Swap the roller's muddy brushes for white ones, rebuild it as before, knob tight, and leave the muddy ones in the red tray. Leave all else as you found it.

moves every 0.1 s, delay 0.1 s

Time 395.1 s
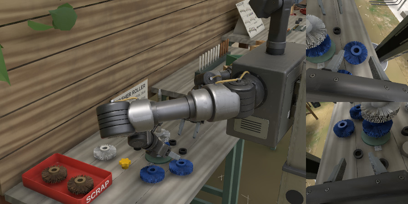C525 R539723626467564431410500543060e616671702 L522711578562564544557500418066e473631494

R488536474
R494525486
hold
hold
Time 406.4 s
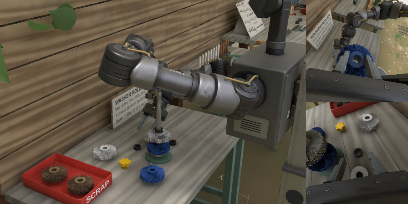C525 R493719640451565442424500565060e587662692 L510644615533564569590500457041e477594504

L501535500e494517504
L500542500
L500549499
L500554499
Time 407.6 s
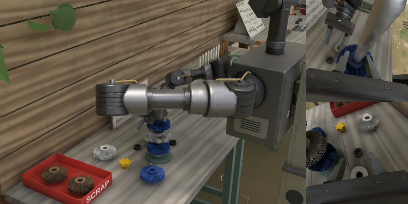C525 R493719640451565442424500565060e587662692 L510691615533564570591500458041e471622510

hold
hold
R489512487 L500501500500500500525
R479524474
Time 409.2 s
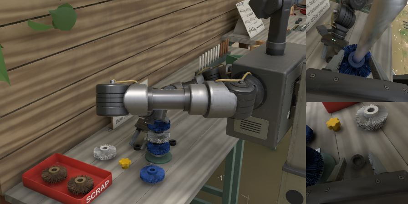C525 R484734629451565442424500565045e577669679 L510691615533564570591500458066e471622510

R500500500500500500462
hold
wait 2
R500482500 L494495486
R500464500 L487490472
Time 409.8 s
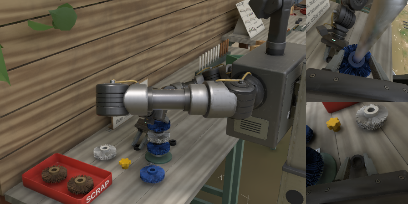C525 R484734629451565442424500565034e577668679 L510691614533564570591500458066e471622509

R500449500 L479486460
R502445497 L474489458
R502442498 L465498470
R503442499 L456510485e504500488
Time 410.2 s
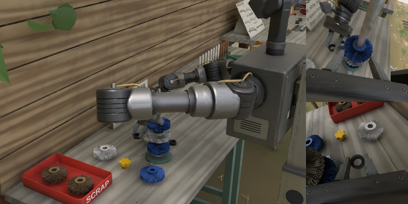C525 R484713629451565442424500565034e578658686 L500686599532564570591500458066e474620491

R503442499 L451518499
R504444498 L451522506
R504442497 L451524508
R504442496 L451524508
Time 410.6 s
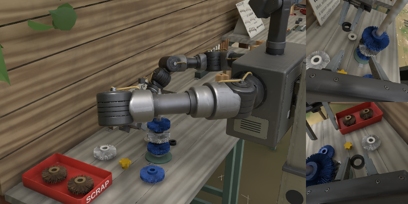C525 R486690628451565442424500565034e578646691 L481694599533564569590500457066e473623495

R504442496 L452523508
R505443496 L452524508
R506443496 L452524508
R509444493 L453523508
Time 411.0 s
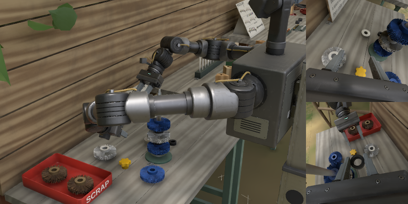C525 R487667627451565442424500565034e576632693 L461703603533564569590499457066e471629507

R517449487 L458520507
R526458480 L467516506
R536471473 L481509504
R541486470 L493503502
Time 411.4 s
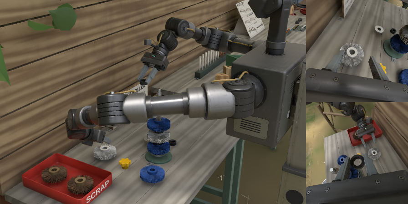C525 R495648621451565442424500565034e577623694 L446711606533564569590499457066e471635519

R534504475
R523517483
R510516492
hold
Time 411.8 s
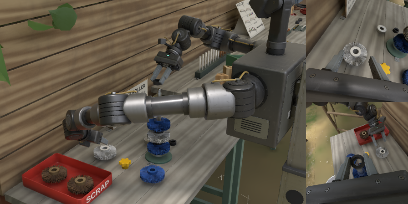C525 R507650611451565442424500565034e579626695 L445711606533564570591500458066e471635519

hold
R501500499
hold
R501506500
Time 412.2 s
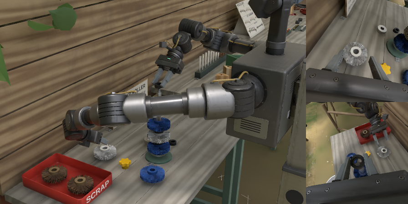C525 R507651611451565442424500565034e579627695 L445711606533564570591500458066e471635519

R501518500500500501500
R501531500
R500540500
R500547501
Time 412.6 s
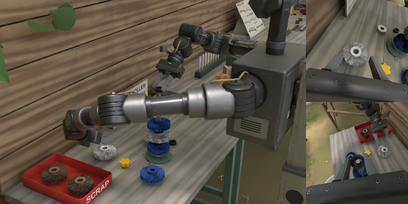C525 R508659611450564442424499564034e580635695 L445711606533564570591500458066e471635519

R500554500
R500555500
R501550500
R501536500
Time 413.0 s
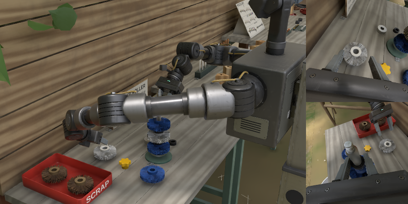C525 R507680611450564442424500564034e584651695 L445711606533564570591500458066e471635519

R501521500
R500508500
R500502500
hold
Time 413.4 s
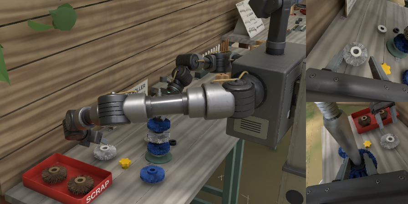C525 R508688611450564442424499565034e585655694 L445711606533564570591500458066e471635519

hold
R500501500500500500526 L506513515
L512525528
L514536532
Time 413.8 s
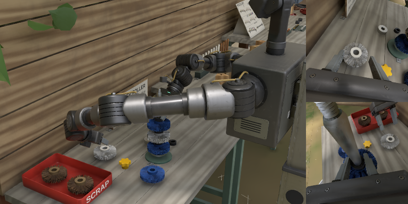C525 R508688611450564442424499565035e585655694 L448716611533564569590500457066e472639524

L510535524500500501500
L506524512
L502509504
L500500500
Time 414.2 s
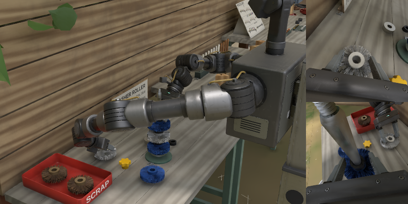C525 R508688611450564442424500565060e585655694 L450726617533564569590500457066e474646531

hold
hold
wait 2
L500501500
L500502500500500500460
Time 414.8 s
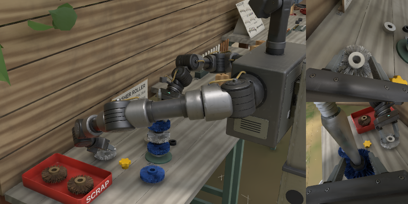C525 R508688611450564442424500565060e585655694 L450726617532564570590501457066e474646531

L500502500500500500460
L500501500500500500460
L501500500500500500460
L501499500499500500490
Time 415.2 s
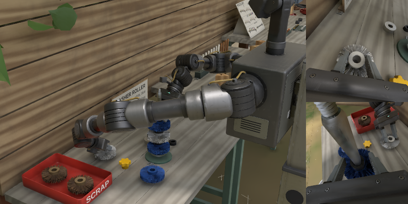C525 R508688611450564442424500565060e585655694 L450726617532564570590501457041e474647531

L500499500500500500490
L500499500500500500490
L500500500
hold
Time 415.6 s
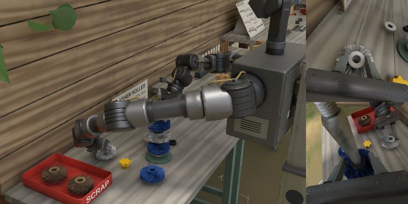C525 R508688611450564442424500565060e585655694 L451726617532564569590500457041e474646531

hold
hold
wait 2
R511494513 L500482499
R523489527 L501463500
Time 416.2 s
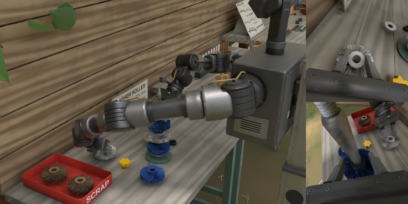C525 R509688612450564442424500565060e587654695 L451725617533564569590500457041e473645530

R532488539 L502447500
R535493543 L507442500
R530511541 L511441500
R524530537 L515442500
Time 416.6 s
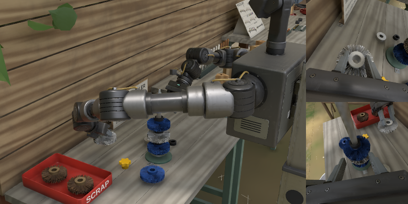C525 R522686629450564442424499565060e604652706 L453702617532565569591501458041e471630522

R520544532 L519444499
R518548531 L521445499
R517550530 L523445499e503466481
R516548529 L524445500e504468484
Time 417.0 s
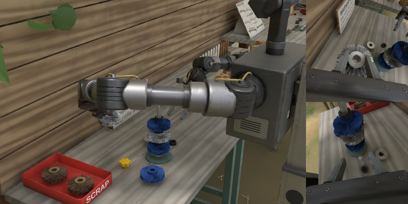C525 R529704641450564441424500564060e620661708 L461680617532565569591501458041e471616514

R514544526 L524444500e506467486
R512535521 L523446500
R507520512 L523447499
L525446499
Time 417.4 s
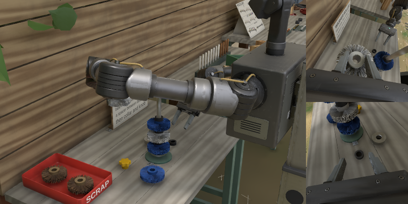C525 R534718650450564441424500565060e628666708 L470658617532565569591500458041e473603508

L531450499
R500500499 L538455499
L546467499
L553477499
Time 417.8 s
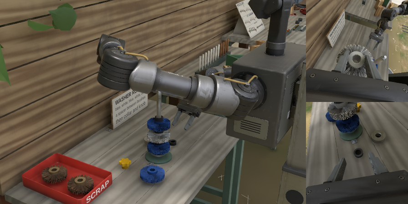C525 R534719650450564441424500565060e628666708 L485640616532565569591500458041e476595504

L557489498e504489495
L556498498e503491499
L545510499
L530518499
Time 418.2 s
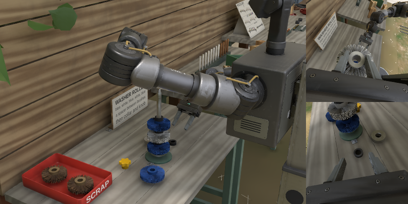C525 R534719649450564442424499565060e628666708 L506639615532565569591501458041e477592503

L514515500
L504507500
hold
hold
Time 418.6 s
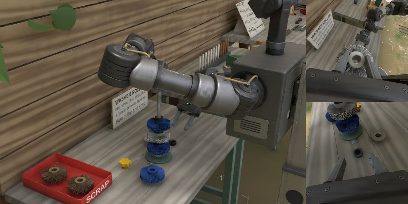C525 R534719650450564442424500565060e628666708 L510643615532565569591500458041e477594504

hold
L500510500
L500522499
L500533499
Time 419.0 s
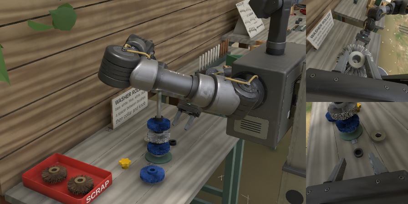C525 R534719650450564442424499565060e628666708 L510647615532565569590500457041e476596505

L500539499
L500546500e492526505
L500550500e493527507
L500546500
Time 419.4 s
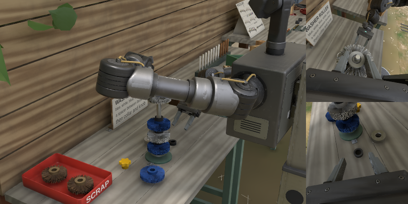C525 R534719650450564442424499565060e628666708 L510665615532565569590500457041e473606507

L500539499
L500525499
L500514499
L500504500
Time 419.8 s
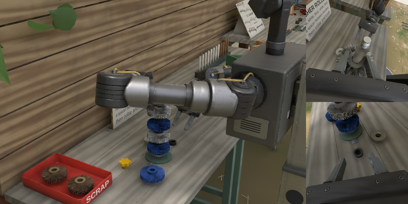C525 R534719650450564442424500565060e628666708 L510677615532564569590500457041e471614508

hold
hold
R489512487 L500500500500500500525
R479524474500500499500
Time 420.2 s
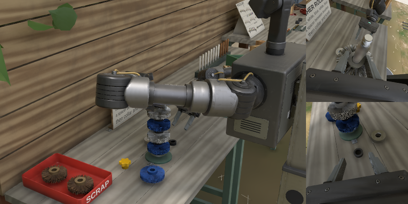C525 R533720648450564442424499565060e626667707 L510677615532565569590500457041e471614508

R477535471
R482536479
R491525488
R497509496
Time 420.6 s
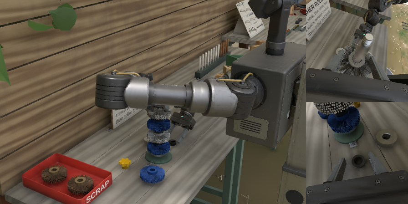C525 R525733639451564441423501564060e617676700 L510677615532564569590500457066e471614508

hold
hold
hold
hold
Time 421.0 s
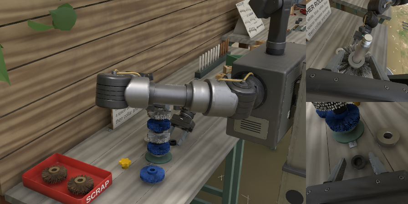C525 R525733639451564442424500565060e617676700 L510677615532565569590500457066e471614508

hold
R500501501
R500502501500500500460
R500502501500500500460
R500501500500500500460
R500500500500500500460
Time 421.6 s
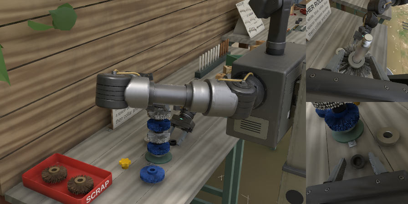C525 R525734639451564442424500565050e617676700 L510677615532565569590500457066e471614508

R500500500500500500460
R500500500500500500490
R500500500500500500490
R500500500500500500490
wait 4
R500482500 L494495486
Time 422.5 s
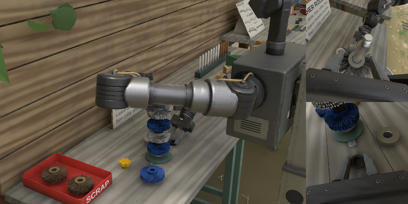C525 R525734639451564441424500564034e617676700 L510677615532565569590500457066e471614508

R500464500 L487490470
R499448499 L481487456500501500500
R499445496 L481491451e514497447
R498442496 L483506453500504500500e514504452
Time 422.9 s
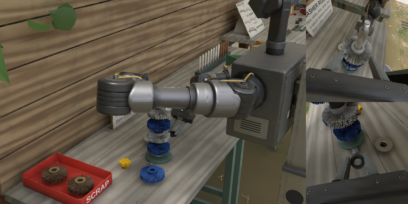C525 R525716639450565442424500565034e616668704 L503673600533565569590500457066e475613491

R497442496 L487523457500506500500e513514462
R496443495 L490537461500507499500e510518471
R496443493 L492542464500508499500
R496442492 L494544465500508500500
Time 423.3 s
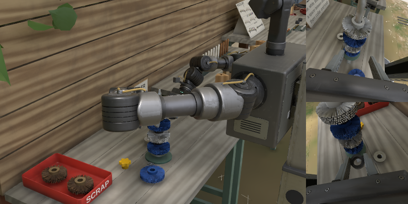C525 R524693637451564442424500565034e611656708 L498685584539564566586500449066e479619478

R496442492 L494545465500508500500
R495443493 L494544466500508500500
R495443492 L494543466499508500500
R494443491 L494537471499507501500
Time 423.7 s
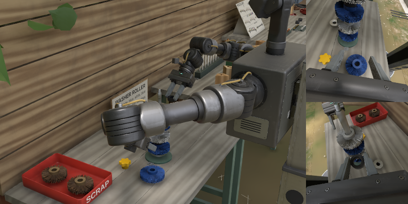C525 R522670634451565442424500565034e604642709 L496703570547564561579500439066e481626474

R493444488 L495529477499505501500
R489450480 L498516487500503500500
R483458470 L500507495
R476472460
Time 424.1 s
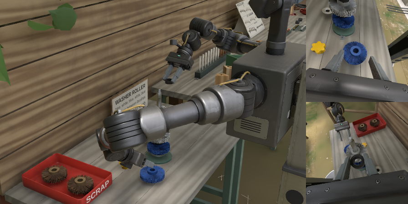C525 R517649626451564441423500564034e593627705 L494711563550564559576500435066e481629473

R473486456
R478505464
R485516476 L500499500
R494515490
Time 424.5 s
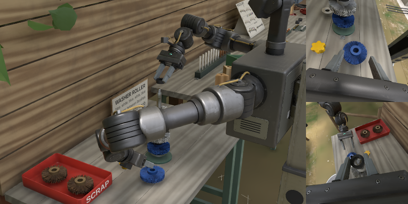C525 R508649612451565442423500564034e579626696 L494711563550564559576500435066e481629473

R499506498
R501501500
hold
hold
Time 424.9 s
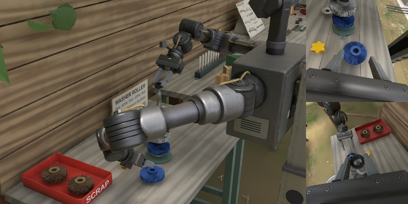C525 R508650611451564442424500565034e579627695 L494711563550564559576500435066e481628473

R500511500
R501523500
R501534500
R500538500
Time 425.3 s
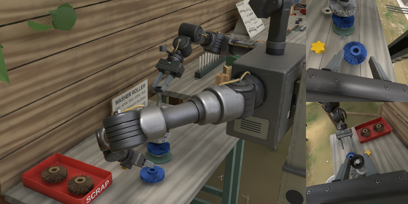C525 R508658611451564441423500564035e579633695 L494711563550564559576500435066e481629473

R500540500
R500538500
R500526500
R500514500
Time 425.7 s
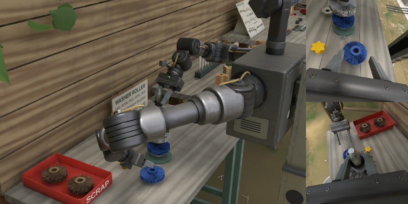C525 R507673611451564441424500564034e582644695 L494711563550564558576500435066e481629473

R500505500
hold
hold
R501501500500500500500
hold
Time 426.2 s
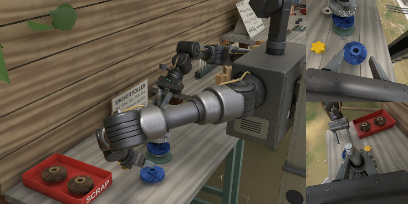C525 R507674611450564441424500564034e582645695 L494711563550564559576500435066e481629473

hold
R500501500500500499526 L511512514
L520524527e488513526
L522535530e486519534
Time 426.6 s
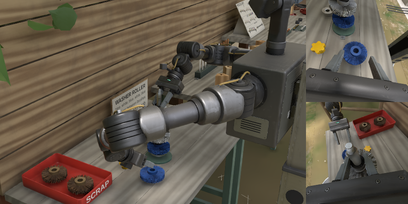C525 R507674611450564441424500565034e582645695 L497714567550564558576500435066e479631478

L517536523e490521529
L510525511e496516515
R501500499 L504510503
hold
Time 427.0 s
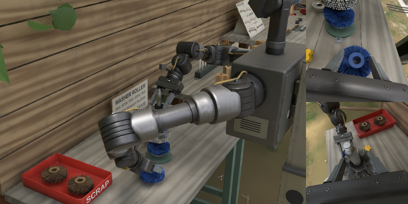C525 R507674611451564441424501565060e582645695 L503726574550564558576500435066e476637486

hold
hold
hold
hold
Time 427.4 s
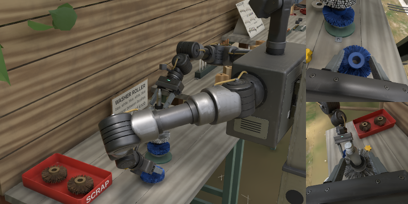C525 R507674611451564441424501565060e582645695 L503726574550564558576500435066e477637486

hold
L500501500
L500502500500500500460
L500502500500500500460
L500501500500500500460
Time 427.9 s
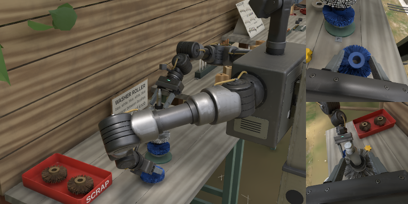C525 R507674611451564441424501565060e582645695 L503726574550564559576500435057e477638486

L500500500500500500460
L500500500500500500490
L500500500500500500490
L500500500500500500490
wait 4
R511494514 L500483500
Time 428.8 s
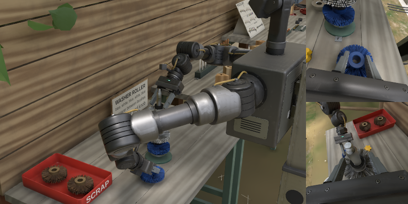C525 R507674611451564441424501565060e582645695 L503726574550564559576500435041e476638486

R522489528 L500465500
R530489540 L501450502
R529496545500500501505 L503445503500499500500
R516516542 L502443504500498500500
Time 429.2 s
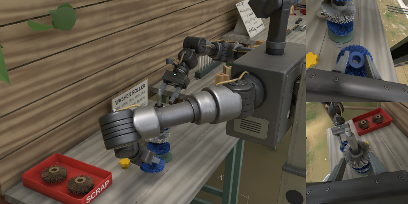C525 R518671625450564441424500565060e596643705 L503709575549564559577500436041e478629480

R500536536500500500509 L500443505500498500500e506473486
R489549529 L500445506500497500500e506474489
R486552528500500499504 L500445507500496500500e507476491
R486551527 L502445508500496499500
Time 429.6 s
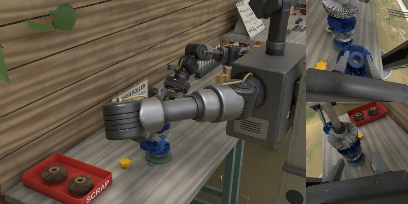C525 R516688638451564441424501564073e604652706 L503686577546565561580500440041e481619475

R487552527501500500504 L502444509500496499500
R486552527 L501443509500495500500
R486550525500501501503 L501445509500495500500
R488546523500501500500 L501444509501495500500e506475499
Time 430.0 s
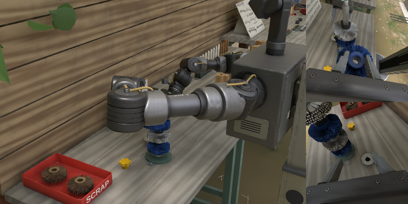C525 R510708649451564441423500564080e605661704 L504664580542565564584500445041e483611472

R490537519 L502444511501496500500e504474502
R494521511 L503448519500496500500
L505455528500495500500
R500501501 L507466541500495500500
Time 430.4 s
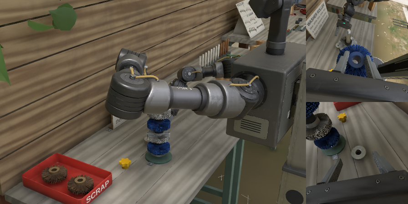C525 R508719654451564441424500565080e603664701 L505643587538565566587500451041e483600477

L508479549500495500500
L509490554500496500500e487481552
L508498553501496500500e490485551
L506510541e491496542
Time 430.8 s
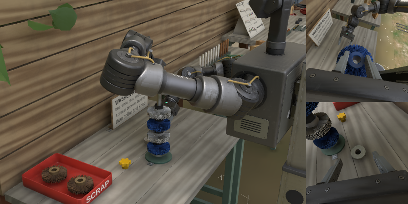C525 R508719654450564441424500565080e603664701 L509637608534565568590500456041e479592497

L504519526501498500500e493504530
L501516512
L500508503
hold
